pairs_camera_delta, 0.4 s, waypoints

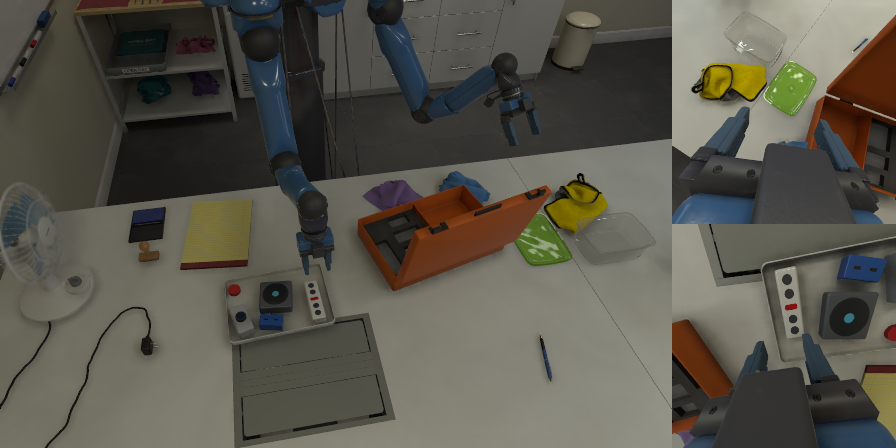R -53 121 1320, 3 76 65, -97 18 -16, 51. L 587 -273 1449, 36 91 21, -83 41 -38, 94. Base. Camera 1182, 0 -67 -74

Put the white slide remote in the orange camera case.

R: position x=-8 y=+57 z=+4 rotation rx=+5.4 ry=-0.9 rz=+0.7 | L: position x=+0 y=+0 z=+0 | base forward=+0 left=+0 turn_left=+0.0
